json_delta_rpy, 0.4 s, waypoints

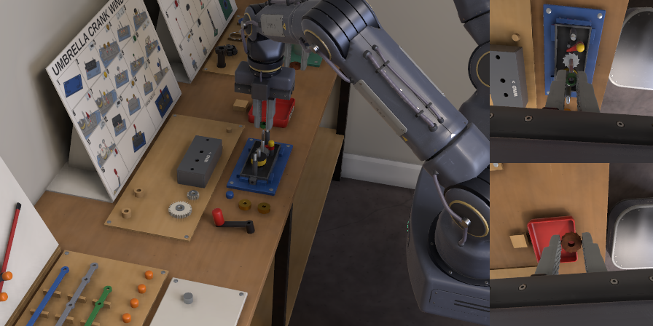R 494 -353 110, 0 0 -100, -100 -3 0, 26. L 500 -112 102, 0 0 -100, -100 -3 0, 13. Base. Camera 147 1218 1010, 23 -77 -59, -96 -29 1

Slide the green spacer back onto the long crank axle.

{"right": {"position": {"x": 0.1, "y": 0.0, "z": 0.0}, "grip": 0.15}, "left": {"position": {"x": 0.0, "y": 0.5, "z": -19.5}, "rotation": {"roll": -0.3, "pitch": -0.2, "yaw": 0.0}, "grip": 0.06}, "base": {"forward": 0.1, "left": -0.1, "turn_left": 0.0}}
